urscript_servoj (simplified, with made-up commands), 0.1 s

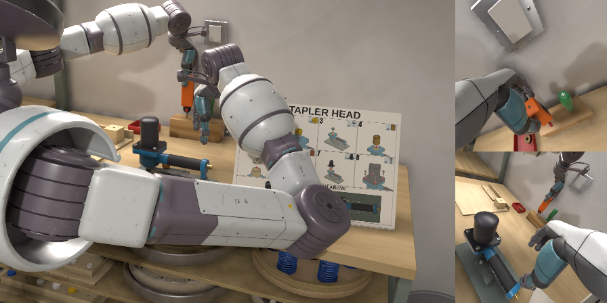R joints 102 38 -46 113 67 -87 24, 737 -65 164, 2 5 -100, 79 61 4, 75, tips 22 10 153, 34 106 155, 9 106 154. L joints 134 22 -83 50 63 -78 47, 1057 201 212, -3 1 -100, -95 -32 2, 56, tips 22 -19 153, 33 -96 155, 9 -96 155. Torso joints 289. Base. Camera -325 -712 594, 82 44 -37, 49 -87 6
right: servoj([1.7850, 0.6660, -0.7996, 1.9701, 1.1631, -1.5130, 0.4108])
right: rq_move(94)
right: set_thumb([0.022, 0.010, 0.153])
right: set_index([0.034, 0.106, 0.155])
right: set_middle([0.009, 0.106, 0.154])
left: servoj([2.3355, 0.3797, -1.4532, 0.8684, 1.0992, -1.3626, 0.8184])
left: rq_move(134)
left: set_thumb([0.022, -0.019, 0.153])
left: set_index([0.033, -0.096, 0.155])
left: set_middle([0.009, -0.096, 0.155])
set_torso([0.289])
set_base([0.000, 0.000, 0.0000])

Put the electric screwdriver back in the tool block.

right: servoj([1.7878, 0.6657, -0.8001, 1.9704, 1.1640, -1.5140, 0.4121])
right: set_thumb([0.022, 0.011, 0.153])
left: servoj([2.3798, 0.3740, -1.4417, 0.8625, 1.1146, -1.4068, 0.8003])
left: set_middle([0.010, -0.096, 0.155])
set_torso([0.288])
set_base([0.000, 0.000, -0.0002])
